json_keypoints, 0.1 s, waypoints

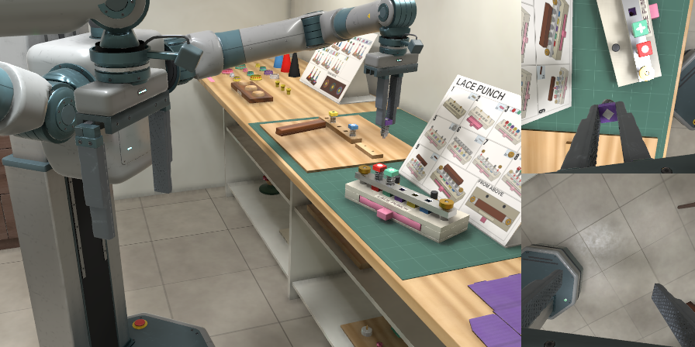R 400 -450 1072, 0 0 -100, 0 -100 0, 128. L 611 332 983, -1 0 -100, -63 -77 0, 23. Base. Camera 774 -987 1382, -32 86 -39, 94 35 0
{"right": {"points": [400.3, -450.2, 1192.1, 400.0, -376.1, 1072.1, 400.0, -524.1, 1072.0]}, "left": {"points": [612.3, 331.7, 1103.3, 597.4, 315.7, 983.4, 624.6, 348.9, 983.2]}, "base": [0.0, 0.0, 0.000]}

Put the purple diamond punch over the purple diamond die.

{"right": {"points": [400.2, -450.5, 1192.0, 400.0, -376.3, 1072.1, 400.1, -524.3, 1071.9]}, "left": {"points": [641.2, 270.3, 1109.4, 634.0, 262.5, 989.4, 647.2, 277.5, 989.3]}, "base": [-0.3, -0.7, 0.000]}
